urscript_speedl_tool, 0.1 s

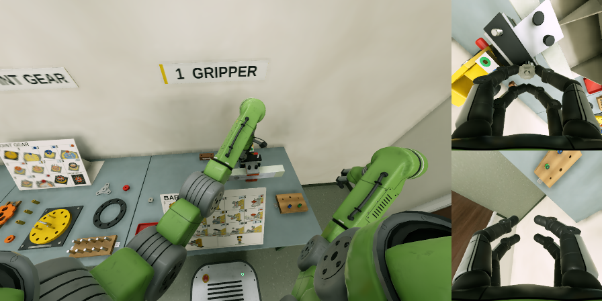R 488 544 286, 24 94 24, -71 0 71, 24, tips 19 -20 147, 18 20 147, -18 20 147, -18 -20 146. L 70 547 452, -6 100 7, -52 2 -85, 22, tips 19 19 145, 18 -19 146, -18 -5 145, -18 4 145. Base. Camera 1609, 0 76 66, 100 0 0

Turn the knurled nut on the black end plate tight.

speedl(in_tool([0.000, 0.000, 0.000, 0.00, 0.00, 0.00]), a=5) # right
rq_move(206) # right
set_thumb([0.000, 0.000, 0.000]) # right
set_index([0.000, 0.000, 0.000]) # right
set_middle([0.000, 0.000, 0.000]) # right
set_ring([0.000, 0.000, 0.000]) # right
speedl(in_tool([0.005, -0.036, 0.000, 0.17, 0.02, 2.13]), a=5) # left
rq_move(241) # left
set_thumb([0.000, 0.000, 0.000]) # left
set_index([0.000, 0.000, 0.000]) # left
set_middle([0.000, 0.000, 0.000]) # left
set_ring([0.000, 0.000, 0.000]) # left
set_base([0.000, 0.000, 0.00])
